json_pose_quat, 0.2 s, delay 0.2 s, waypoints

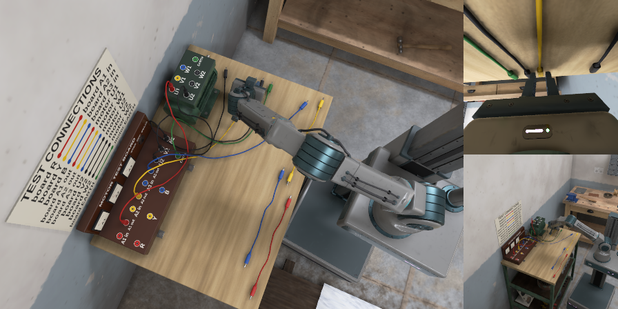R -129 -616 23, -71 -10 -70, 14 -99 -1, 19. Base. Camera 440 -411 1171, -25 -12 -96, -49 87 2
{"arm": {"position": [-0.129, -0.616, 0.023], "rotation": [0.025, 0.919, 0.067, -0.388], "gripper": 0.019}, "base": [0.000, 0.000, 0.000]}

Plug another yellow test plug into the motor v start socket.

{"arm": {"position": [-0.129, -0.616, 0.016], "rotation": [0.028, 0.919, 0.071, -0.388]}}
